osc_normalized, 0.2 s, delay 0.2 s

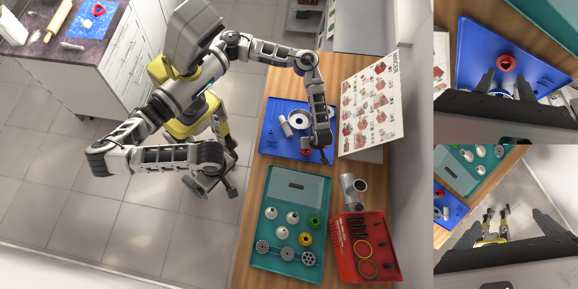R 404 -230 1260, 0 0 -100, 0 -100 0, 110. L 503 210 926, -18 18 -97, -70 -71 0, 48. Base. Camera 627 -367 2076, -35 25 -90, 73 68 -9

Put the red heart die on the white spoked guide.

[0.000, 0.000, 0.000, 0.000, 0.000, 0.000, -1.00, -0.015, 0.013, -0.119, 0.000, 0.000, 0.000, 0.12, 0.000, 0.000, 0.000]
